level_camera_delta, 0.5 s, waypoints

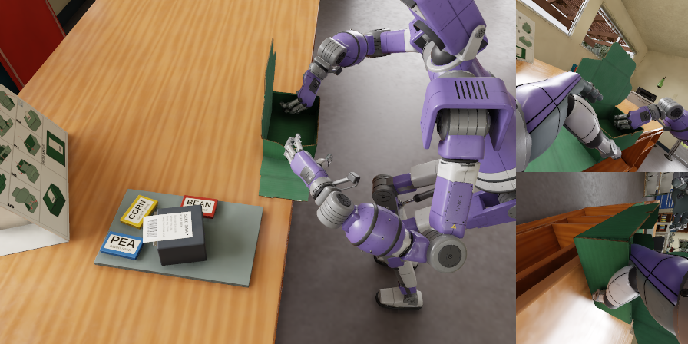R 115 965 1197, -71 68 19, -2 25 -97, 3, tips 17 37 124, 21 57 126, 4 54 125, -12 49 121. L 165 875 910, 26 29 92, 88 34 -35, 90, tips 15 4 124, 21 -98 126, 4 -103 125, -12 -103 122. Base. Camera 1737, 1 73 68, 100 -2 0

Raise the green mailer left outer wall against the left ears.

R499506501501500501497t499536481i499477489m501491495r501495498 L502519457494500542474t500487500i500512500m500514500r500515500 B500500500
